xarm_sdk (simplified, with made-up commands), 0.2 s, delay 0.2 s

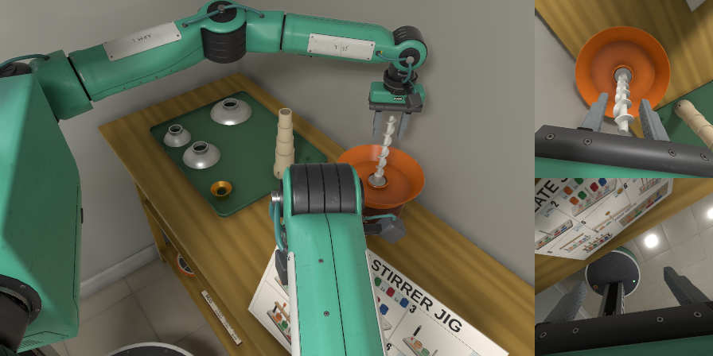R 460 -200 354, 0 0 -100, 0 -100 0, 110. L 811 190 265, -1 -4 -100, -91 40 0, 45. Camera 332 -462 878, 19 68 -71, 96 -29 -2
right.set_servo_cartesian([460.2, -199.6, 353.7, -180.0, 0.1, 0.0])
right.set_gripper_position(850)
left.set_servo_cartesian([810.8, 189.9, 265.4, -179.8, -2.2, -113.9])
left.set_gripper_position(349)

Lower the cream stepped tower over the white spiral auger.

right.set_servo_cartesian([460.1, -199.6, 353.7, -180.0, 0.1, -0.1])
left.set_servo_cartesian([810.9, 190.0, 282.4, -179.9, -2.3, -113.8])
